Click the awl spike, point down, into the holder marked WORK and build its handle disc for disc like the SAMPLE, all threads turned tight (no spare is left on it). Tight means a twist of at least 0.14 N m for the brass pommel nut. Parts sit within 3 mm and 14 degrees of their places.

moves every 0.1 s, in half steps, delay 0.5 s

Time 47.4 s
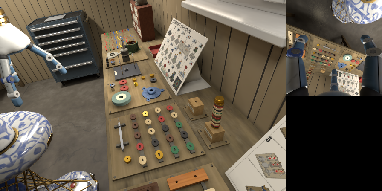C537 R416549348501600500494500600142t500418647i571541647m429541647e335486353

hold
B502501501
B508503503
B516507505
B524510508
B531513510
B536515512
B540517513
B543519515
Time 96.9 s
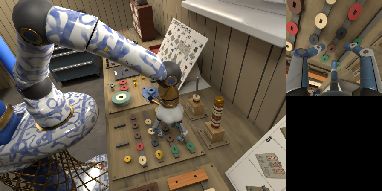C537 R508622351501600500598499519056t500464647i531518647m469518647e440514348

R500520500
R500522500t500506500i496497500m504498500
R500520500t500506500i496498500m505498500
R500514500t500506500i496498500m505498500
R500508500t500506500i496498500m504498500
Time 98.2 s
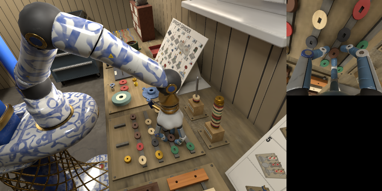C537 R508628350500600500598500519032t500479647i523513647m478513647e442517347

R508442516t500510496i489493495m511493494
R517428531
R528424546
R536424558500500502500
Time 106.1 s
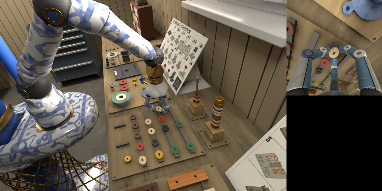C537 R501625390500600500598500519027t500479647i519511647m481511647e444510366

R565414485
R567416485m509494496
R571424488
R581446495
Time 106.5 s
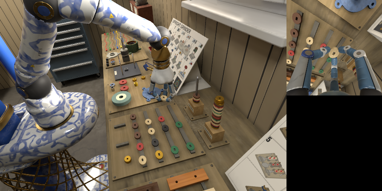C537 R509607388500600500598500518025t500480646i517511646m482511646e440507366

R587474504
R570494508
R545504509
R524504504
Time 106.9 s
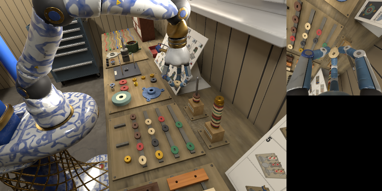C537 R523588384500600500598500518025t500480646i517510646m482511646e444510367

hold
hold
hold
R500504500498502501500
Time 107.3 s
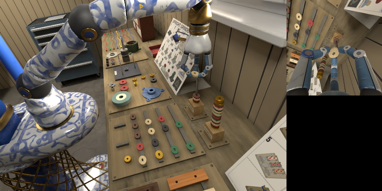C537 R539582385499600501598501518025t500480646i517510646m482511646e458524373

R500508500499502504500
R501510502
R502508500
R500506500
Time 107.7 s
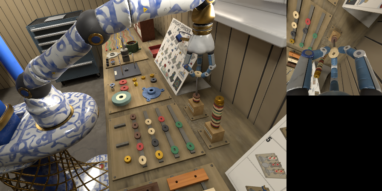C537 R540583385500600500598500518025t500480646i517510646m482511646e460528375

R498506500
hold
R500500500
hold
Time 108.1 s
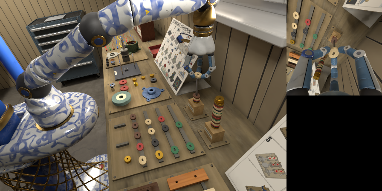C537 R541585385498600500598502517025t500480646i517510646m482511646e462530376

hold
R500510500
R500524500
R500540500
R500554500e502506484
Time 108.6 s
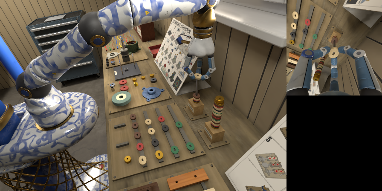C537 R541586385498600500598502517025t500480646i517510646m482511646e461530375

R500566500i492494496m508493496e504512482
R500570498e505514487
R500558500e504510491
R498538500e506506493
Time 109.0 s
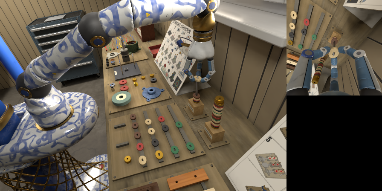C537 R541589385498600500598502517025t500480646i517510646m482511646e461530375

R498518500
R500506500
hold
hold
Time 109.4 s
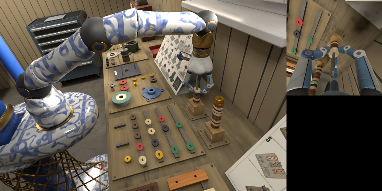C537 R541604385498600500598502517025t500479646i517510646m482510646e462533372

R500500500t500504498i496497498m504497498
Rt500499500i499500500m501500500
R498488500i501501500m499500500
R492476498t500499500i502501500m498501500
R475478494t500498500i502501500
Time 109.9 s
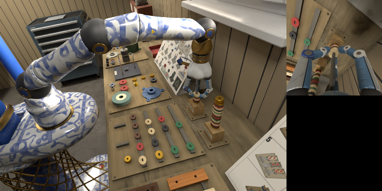C537 R541607385498600500598502518025t500479646i517510646m482510646e463534371

R455488489t500497500i502500500m498501500
R441504480t500491500i506503499m494503499
R439520469t500488500i510505499m489506500
R449542455500500500500i509505500m491505500
R461558446
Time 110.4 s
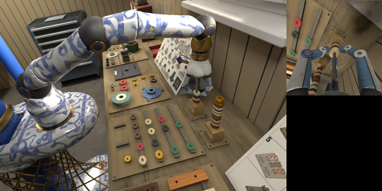C537 R540605385498600500598502517031t500478646i520513647m479512647e462532371

R468562445500500498500
R471558450t500499500
R478542462
R487528476
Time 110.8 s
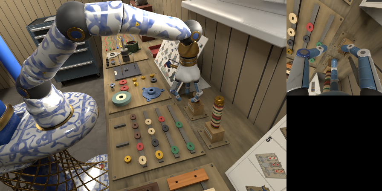C537 R528607380499600500598501518048t500468647i528516646m472516646e454521365

R495514488e497506485
hold
hold
hold
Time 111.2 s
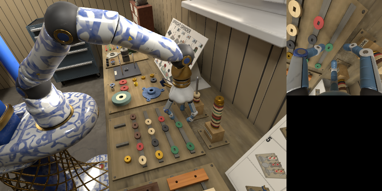C537 R521620368500600500598500517055t500464646i531518646m469518646e450519358

hold
hold
R500510500t500505500i496498500m504498500
R500520500
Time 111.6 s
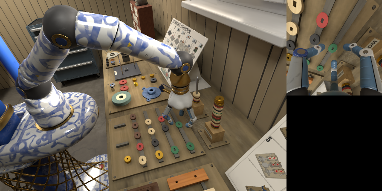C537 R520623366500600500598500518056t500464647i531518646m469518646e450521355

R500522500t500505500i496498500m504498500
R500518500500498498500t500505500i496498500m504498500
R500514500t500505500i496498500m504498500
R500508500500500500500t500505500i496497500m504498500
Rt500505500i496497500m504498500
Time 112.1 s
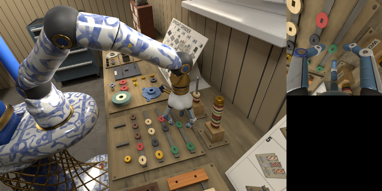C537 R520624366500600500598500518052t500466647i530517647m470517646e450521355

Rt500505500i496497500m504498500
Rt500505500i496498500m504498500
Rt500505500i496498500m504498500
Rt500505500i496498500m504498500
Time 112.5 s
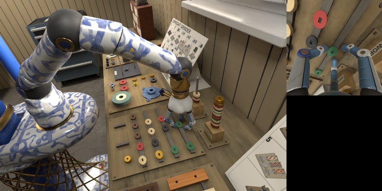C537 R520628366500600500598500518041t500473646i525515646m475514646e451523355

R500496500t500502500i496498500m504498500
R500482500t500502499i497499499m502499499
R501464502t500505498i494496497m506496497
R504438511t500509496i490494495m510494495
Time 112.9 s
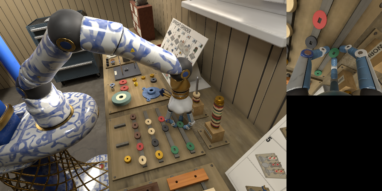C537 R520628366500600500598500518030t500478646i521512647m479512646e452523355

R508418520i490494495m511493495
R513408530m510494495
R517406539
R519406541
